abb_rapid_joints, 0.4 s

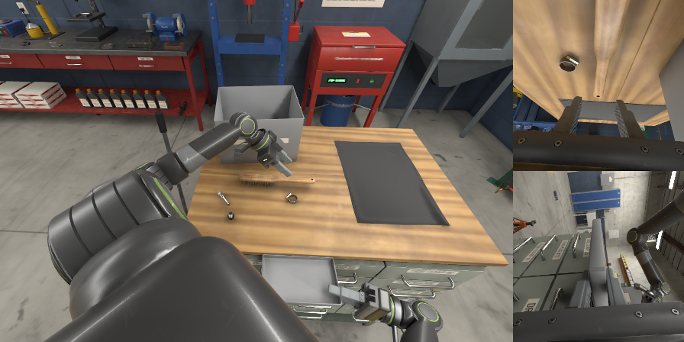R joints 18 -10 57 75 -110 -17, 368 60 983, -51 86 -1, 0 1 100, 20. L joints 9 51 99 78 -71 -39, 529 375 1097, 46 -49 -74, 74 68 1, 48. Torso joints 907. Camera 109 62 1619, 46 51 -73, 74 -67 0
T_ROB_R: MoveAbsJ [17.6,-9.8,56.9,74.7,-109.8,-16.9], vmax, fine, tool0;
T_ROB_R: g_MoveTo 19.6;
T_ROB_L: MoveAbsJ [9.1,51.1,98.9,78.3,-70.5,-39.4], vmax, fine, tool0;
T_ROB_L: g_MoveTo 47.5;
Set_torso [907.0];

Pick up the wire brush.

T_ROB_R: MoveAbsJ [17.6,-9.6,56.8,75.0,-109.8,-16.9], vmax, fine, tool0;
T_ROB_R: g_MoveTo 0.4;
T_ROB_L: MoveAbsJ [8.8,48.3,95.5,77.1,-70.2,-43.6], vmax, fine, tool0;
